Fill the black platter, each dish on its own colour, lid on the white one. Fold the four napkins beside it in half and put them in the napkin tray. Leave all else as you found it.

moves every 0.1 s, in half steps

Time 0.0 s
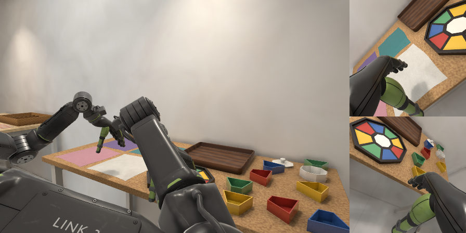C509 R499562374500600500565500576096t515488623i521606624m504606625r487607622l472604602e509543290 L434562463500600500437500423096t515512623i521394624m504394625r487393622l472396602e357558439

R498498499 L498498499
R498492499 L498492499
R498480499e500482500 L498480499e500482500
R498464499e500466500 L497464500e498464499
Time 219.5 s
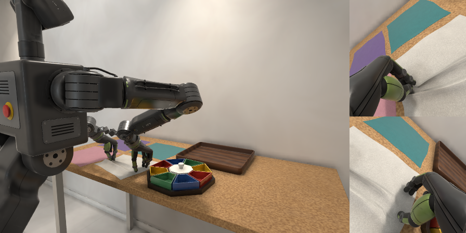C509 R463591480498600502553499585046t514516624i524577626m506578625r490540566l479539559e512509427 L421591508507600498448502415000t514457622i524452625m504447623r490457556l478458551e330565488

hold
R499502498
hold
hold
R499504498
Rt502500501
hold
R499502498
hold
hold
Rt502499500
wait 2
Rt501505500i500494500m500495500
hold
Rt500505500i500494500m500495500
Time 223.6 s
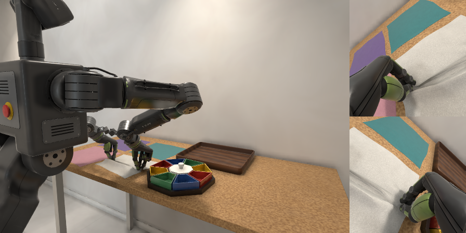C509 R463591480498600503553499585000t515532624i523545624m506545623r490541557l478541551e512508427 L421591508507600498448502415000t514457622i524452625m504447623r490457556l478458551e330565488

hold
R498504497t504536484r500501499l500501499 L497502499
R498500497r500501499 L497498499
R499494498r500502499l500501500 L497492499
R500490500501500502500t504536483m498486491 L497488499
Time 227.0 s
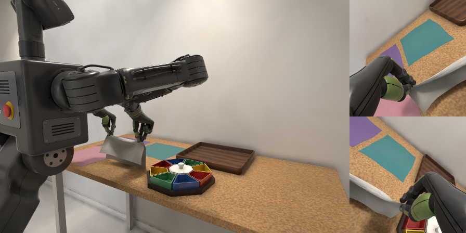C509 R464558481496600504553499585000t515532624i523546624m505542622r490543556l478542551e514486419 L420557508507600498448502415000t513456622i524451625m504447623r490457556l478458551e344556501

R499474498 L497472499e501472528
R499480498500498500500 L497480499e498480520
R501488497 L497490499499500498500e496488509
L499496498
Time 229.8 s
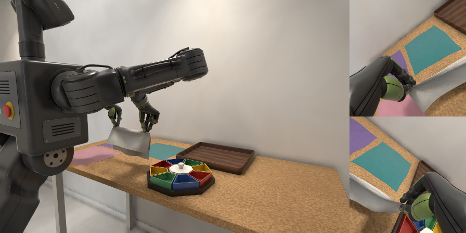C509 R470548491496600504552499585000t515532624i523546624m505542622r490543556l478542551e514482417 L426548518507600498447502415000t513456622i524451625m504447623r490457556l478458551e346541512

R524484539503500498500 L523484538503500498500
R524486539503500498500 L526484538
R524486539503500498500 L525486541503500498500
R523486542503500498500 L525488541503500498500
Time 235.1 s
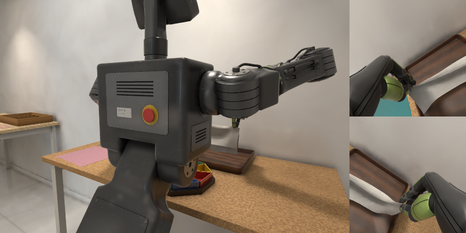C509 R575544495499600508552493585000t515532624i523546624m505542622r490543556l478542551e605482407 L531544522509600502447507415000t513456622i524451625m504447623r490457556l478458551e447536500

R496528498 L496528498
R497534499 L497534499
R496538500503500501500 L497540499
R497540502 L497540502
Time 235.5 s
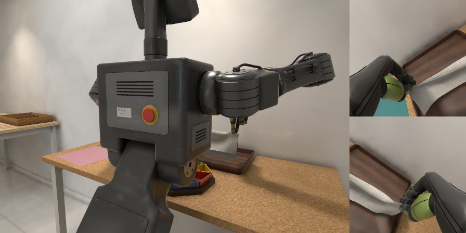C509 R574552495499600509552493585000t515532624i523546624m505542622r490543556l478542551e605486409 L530551522509600502447506415000t513456622i524451625m504447623r490457556l478458551e444540499

R502540508 L501540509
R509538515 L508538516502498499500
R514534522503500501500 L514534522
R517528527 L516528526502500499500
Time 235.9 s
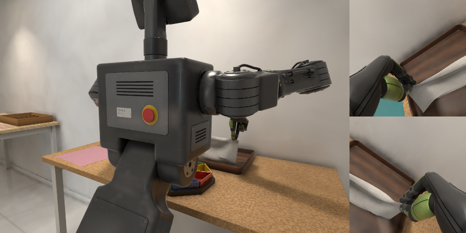C509 R576560498499600510552492585000t515532624i523546624m505542622r490543556l478542551e605492411 L532560526509600503448507415000t513456622i524451625m504447623r490457556l478458551e444543497

R518526529502500499500 L518524529
R515524528502500499500 L519524528502500496500
R517524527503500498500 L518526526
R517526527 L517526527503500498500
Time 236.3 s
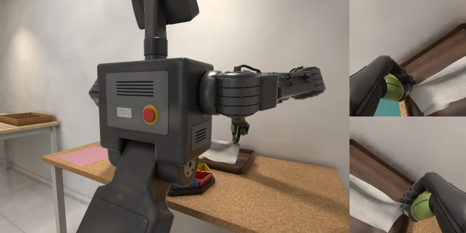C509 R580566505500599511552491585000t515532624i523546624m505542622r490543556l478542551e603496415 L536566532511599503448509415000t513456622i524451625m504447623r490457556l478458551e446544496

R518526529503500498500 L518526529
R518526529503500498500 L517526527503500498500
R518526529503500498500 L517526527
R517526527503500498500 L517526527503500498500
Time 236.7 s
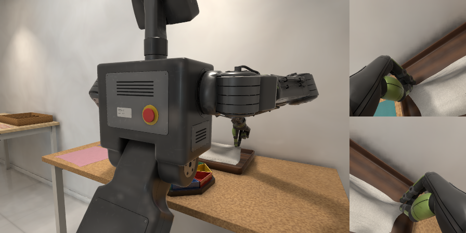C509 R584572511501599512552489585000t515532624i523546624m505542622r490543556l478542551e601500419 L539571538511599505448510415000t513456622i524451625m504447623r490457556l478458551e449545495

R517524527503500498500 L519524528505500497500
R517524527504500500500 L518524529
R518524529504500500500 L517524527503500498500
R517526527503500498500 L517524527503500498500
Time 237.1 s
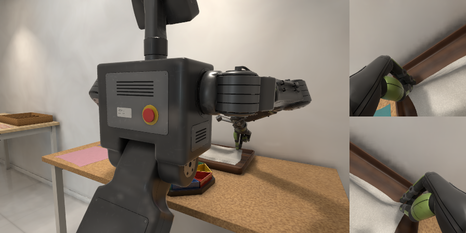C509 R588579518501599515552487584000t515532624i523546624m505542622r490543556l478542551e598505422 L544578545513599507448513416000t513456622i524451625m504447623r490457556l478458551e453546494

R517526527503500498500 L518526526505500497500
R515526528503500498500 L517526527
R515522524503500498500 L515524524503498498500t506471484e523492500
R513520520503500498500 L513520520
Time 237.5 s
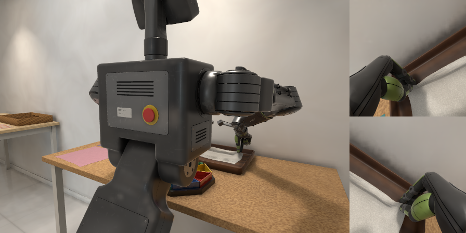C509 R592585524503599516551485584000t515532624i523546624m505542622r490543556l478542551e594510426 L548584552514599509448515416000t513456622i524451625m504447623r490457556l478458551e458545494

R509514515 L509514515503500498500
R506510510503500498500 L506508510
R502504503 L502504503
L500500500
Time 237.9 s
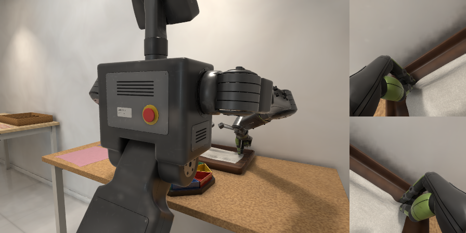C509 R594587527504598518551482584000t515532624i523546624m505542622r490543556l478542551e591513428 L549587554515598511448517416000t513456622i524451625m504447623r490457556l478458551e461545493

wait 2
Rt504536484i494484492 Lt506472485
Rt503528489i497492496m500497496r500499502l500499501 Lt504481491i496510495m501506497r500501502l500501501
Rt501510497i500508501m501512501r500499504l501499503 Lt502500499i500494501m502495501r500501504l501502503
Rt500497500i501516501m501520503r500496507l501497506 Lt502514502i501486501m502488503r500503507l501502507
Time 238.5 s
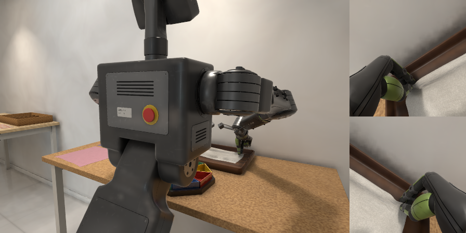C509 R594588527504598518551482584000t516535624i523550625m507546622r490542558l478541552e591513428 L549587555515598511448517416000t513456622i524449626m505445623r490458558l478459552e461545493

Rt499492501i501516501m499520503r500498507l501498507 Lt502517503i500485500m502488502r500502507l500501504
Ri500513500m499513502 Lt501515502i499488499r500501505
Rt499496501i500505500r500501503l500500502 Lt500506501i499495499m500498500l500500502
Rt500499500m500501500r500500502l500500501 Lt500501500r500500502
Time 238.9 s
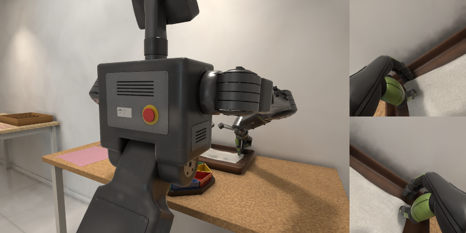C509 R594588527504598518551482584023t515528625i524566625m506566625r490540565l479539559e591513428 L549587554515598511448517416023t515472624i524434625m507434625r490460565l478460557e461545493

hold
Ll501500501
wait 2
R499488498498500501500 L498490497
R500478496497502502500 L498480497498500501500
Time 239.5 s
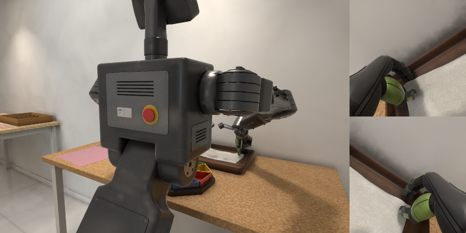C509 R594587527504598518551483584022t515528624i524566626m506566625r490540566l479539559e591513428 L549586554515598511448517416023t515472624i524434625m506435625r490460566l479461559e461545493

R495470489495502503500 L499472494497500502500
R490470483493500504500 L496472490495500503500
R483482475491500505500 L490480480493500504500
R477494467491500505500 L485488472493500507500
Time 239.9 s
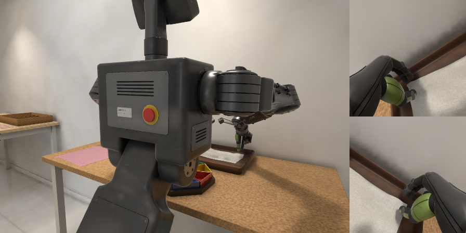C509 R592582524501599513552488584022t515528624i524566626m506566625r490540566l479539559e593508427 L548582552513599507448513416023t515472624i524434625m506435625r490460566l479461559e460543495

R474502462491500505500 L484498465491500508500
R474502462490500504500 L484502465493500507500
R479502466490500504500 L486504469493500507500
R481502472491500505500e504490495 L487502475493500504500
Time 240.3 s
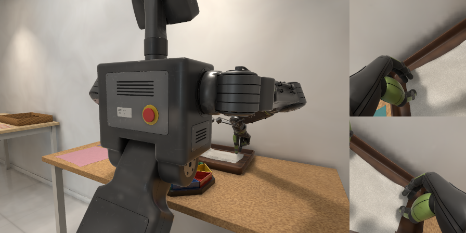C509 R587583516498600507553495585022t515528624i524566626m506566625r490540566l479539559e596506424 L545582545507600502447505415023t515472624i524434625m506435625r490460566l479461559e458544494

R484502477e502490499 L490500480495500503500
R489500481497500502500e502494499 L491500485
L496500490498500501500
R497498495
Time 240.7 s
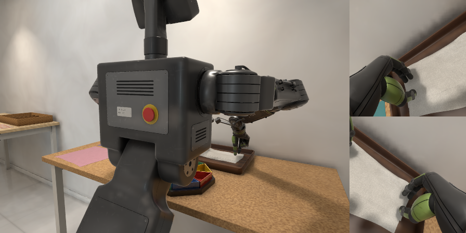C509 R584583513496600504553499585022t515528624i524566626m506566625r490540566l479539559e597505423 L543583542506600499448502415023t515472624i524434625m506435625r490460566l479461559e456545494

hold
L499496498
R499498498
R499502498 L499500498
R499506498 L499504498
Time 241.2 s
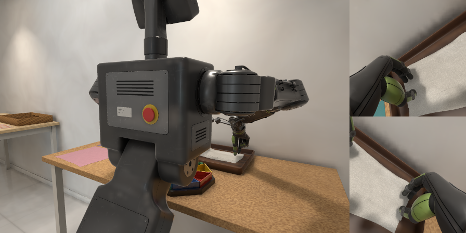C509 R584583513496600504553499585022t515528624i524566626m506566625r490540566l479539559e597505423 L543583542506600499448502415023t515472624i524434625m506435625r490460566l479461559e456545494

R499508498 L499508498
R499508498 L499510498
R499510498 L498510497
R499510498 L500508496499500503500
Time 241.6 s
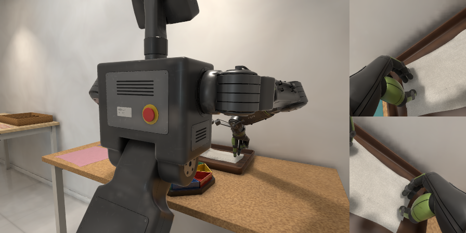C509 R584586513496600504553499585022t515528624i524566626m506566625r490540566l479539559e596506424 L543585542506600499448502415023t515472624i524434625m506435625r490460566l479461559e456546494

R499510498 L499508498
R499508498 L499508498
R499506498499498498500 L499508498
R499504498 L499506498
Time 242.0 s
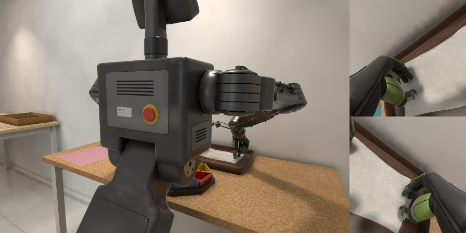C509 R584588513496600503552499585022t515528624i524566626m506566625r490540566l479539559e596508424 L543588542505600498448501415023t515472624i524434625m506435625r490460566l479461559e457546493

R499502498500500500500
hold
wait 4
R499498498 L499498498
R499500498
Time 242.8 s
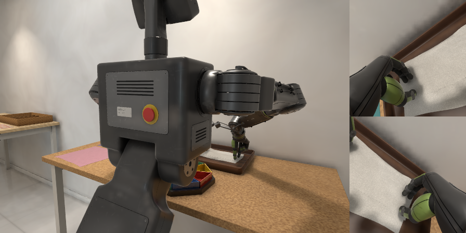C509 R584589513496600503552499585022t515528624i524566626m506566625r490540566l479539559e596508424 L543588542505600498448501415023t515472624i524434625m506435625r490460566l479461559e457547493

L499500498
R499500498
R499500498 L499500498
R498502497 L498500497
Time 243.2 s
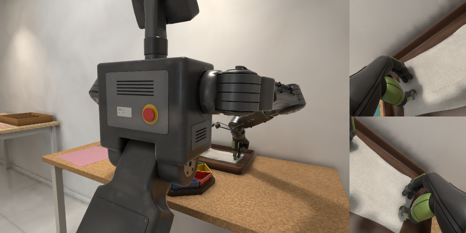C509 R584590513496600503552499585022t515528624i524566626m506566625r490540566l479539559e596508425 L543589542505600498448501415023t515472624i524434625m506435625r490460566l479461559e457547493

R496500493 L497500495
R495500491 L496500493
R494500490 L495500491
R494500490 L495500491
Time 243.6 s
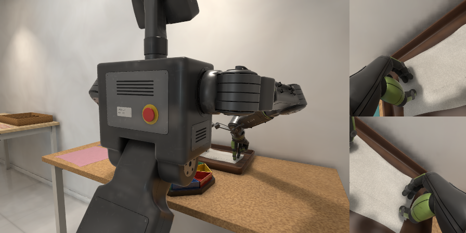C509 R583590511496600503552499585022t515528624i524566626m506566625r490540566l479539559e596508424 L543589541505600498448501415022t515471624i524434625m506435625r490460566l479461559e456547493

R494500490 L496500493
R495500491 L496500493
R495500491 L495502491
R495500491
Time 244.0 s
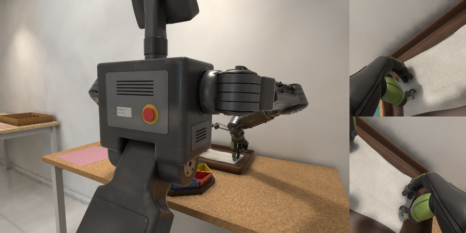C509 R582590510496600503552499585022t515529624i524566626m506566625r490540566l479539559e597508423 L542589540505600499448501415021t515471624i524434625m506435625r490460566l479461559e455548492

Lt499501501
Lt499502501m500500501
Rm500499500
hold
R499498498 L498500497t499503500
R499494498m500500501 L498496497
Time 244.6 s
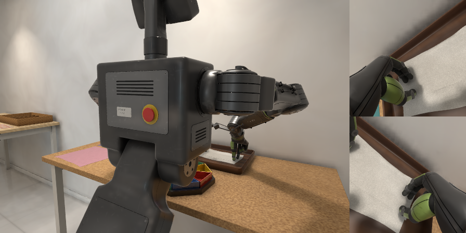C509 R582590510496600503552499585021t515529624i524566626m506565625r490540566l479539559e597508423 L542589540505600499448501415022t515471625i524434625m506435626r490460566l479461559e455548492

R498488497t500501500i500498500 L496490498t500497500i500504500m500504500
R495482496t501515496i499492498m500493498r500500498l500500499 L494484494501502497500t500495500
R490480492t503528490i498485495m499487494r500500497l501500497 L490482492i500504501
R484486486t500498501i500499500m500499500r500500499l501500500 L483488487500500500500t501491498i499503499m500505498r500500499
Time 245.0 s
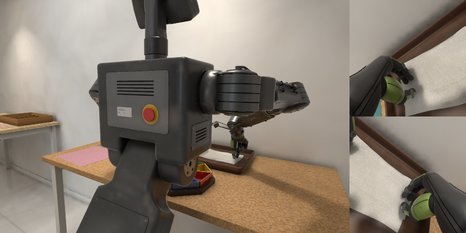C509 R581587509496600503552499585000t516543621i523557623m506558623r490540564l479539558e598507422 L541587539506600499447502415015t515468625i524438625m506438626r490460566l479461559e453548493

R481494481t499495502i500502501m500500501r500500501l500500501 L481494484t500499500i500501500m500501500
R480498479t499488504i501505502m501505503r500500502l500500502 L480498482r500499500
R480498479 L478498483
R480498479 L478498483m500499500
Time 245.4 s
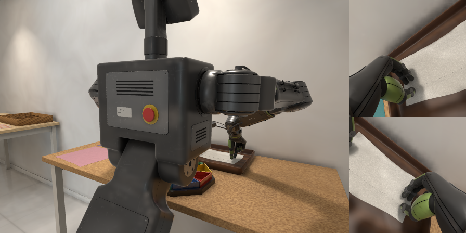C509 R577587505496600503552499585011t515534624i524561625m507561625r490540566l479539559e599506421 L537586536505600499447502415012t515467624i524439625m506440626r490460566l479461559e448549492

R481500481501500497500 L479500485
R483504484 L484504486
R489510490 L490508492
R494512494 L495510496
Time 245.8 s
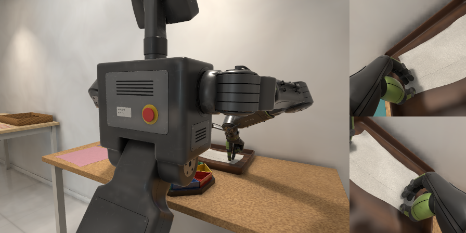C509 R574588502497600504552498585013t515533624i524561625m507561625r490540566l479539560e599507421 L533587533505600499447502415013t515467625i524439625m506439625r490459566l479461559e444551491

R499508498 L498508497
R499502498
hold
L499498498
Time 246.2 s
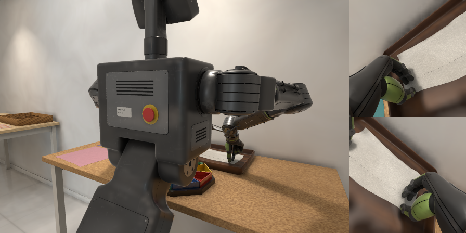C509 R573589502497600503552499585013t515533624i524561625m507561625r490540566l479539560e599508421 L533589533505600499447501415013t515467625i524439625m506439625r490459566l479461559e444551491

hold
R501500497
L501500497
R499502498 L501502497
R499504498
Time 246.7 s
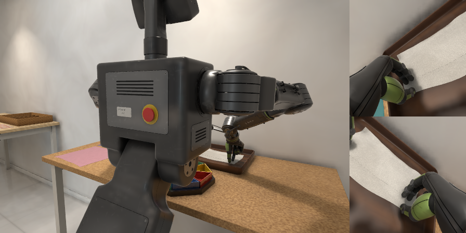C509 R574590502497600503552499585013t515533624i524561625m507561625r490540566l479539560e599508421 L533589533505600499447502415013t515467625i524439625m506439625r490459566l479461559e444551491

R499504498 L499502498
R499504498
L499504498
R499504498498500501500t500500501 Lt501500500
Rm499500501
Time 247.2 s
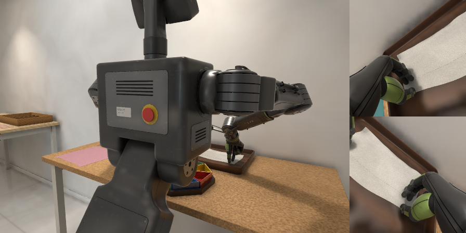C509 R574590502497600503552499585013t515533624i524561625m507561625r490540566l479539560e598508421 L533589533505600499447502415013t515467624i524439625m506439625r490459566l479461559e444551491

hold
Rt500499500m500501501
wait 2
Lm500499501
hold
Rt500505500i500496500m500496500 Lt500495500i500505500m500504501
hold
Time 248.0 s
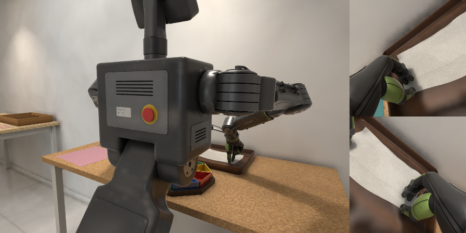C509 R574590502497600503552499585012t515533625i524560625m506559625r490540566l479539560e598508421 L533589533505600499447502415011t515466625i524440626m506440625r490459566l479461559e444551491

Rt500505500i500495500m500495500 Lt500495500i500505500m500505500
Rt500505500i500495500m500496500 Lt500495500i500506500m500505500
Rt500505500i500495500m500496500 Lt500495500i500505500m500505500
R501504497t501506499i500495500m500496500 Lt500494499i500506499m500505500
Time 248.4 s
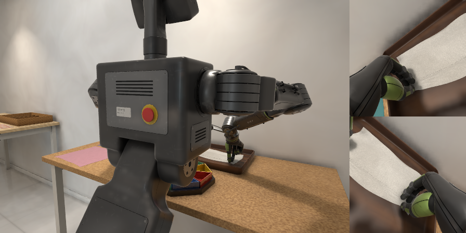C509 R573590502497600503552499585000t514538625i524554626m506553625r490540566l479539560e598508421 L533589533505600499447502415000t515461625i524447626m506447625r490459566l479461559e444551491

Rt501507499i500495499m500496500 L499504498t500492499i500506499m500505500
Rt500507499i500495499m500496500 Lm500505500
R501502497i500495499m500496501
Rt500506499i499496499 Lt502488496i498505498m500504498r500500499
